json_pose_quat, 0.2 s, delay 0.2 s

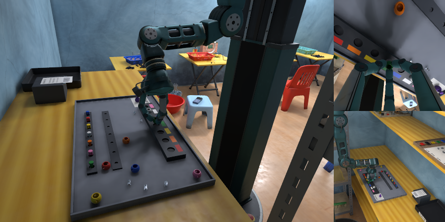R 357 9 50, 0 0 -100, -11 -99 0, 14, tips 0 -16 152, 14 8 152, -13 7 152. Base. Camera 671 536 394, -50 -74 -46, -84 54 5
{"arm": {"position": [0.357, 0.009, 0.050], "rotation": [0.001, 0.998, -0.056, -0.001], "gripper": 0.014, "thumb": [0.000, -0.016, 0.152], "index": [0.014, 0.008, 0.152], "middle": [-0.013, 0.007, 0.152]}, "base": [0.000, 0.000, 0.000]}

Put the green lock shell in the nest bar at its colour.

{"arm": {"position": [0.357, 0.010, 0.041], "gripper": 0.001, "thumb": [0.000, -0.002, 0.145], "index": [-0.004, -0.002, 0.141], "middle": [0.004, -0.002, 0.141]}}
